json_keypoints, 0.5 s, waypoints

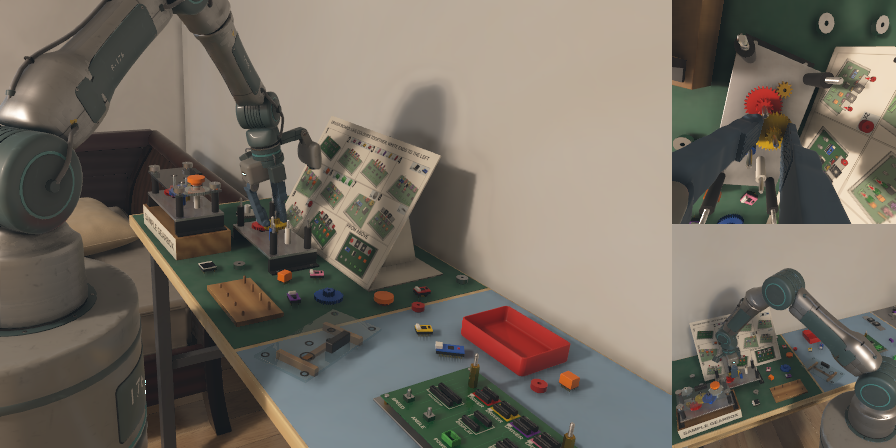R 368 569 875, 19 11 -98, 87 44 22, 28. Base. Camera 355 -786 1363, 10 93 -35, 100 -9 5
{"arm": {"points": [345.4, 556.8, 991.9, 347.3, 558.9, 869.6, 388.6, 580.0, 879.9]}, "base": [0.0, 0.0, 0.000]}

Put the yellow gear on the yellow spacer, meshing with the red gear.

{"arm": {"points": [344.9, 556.1, 990.7, 348.2, 558.9, 868.9, 386.2, 578.2, 878.1]}}
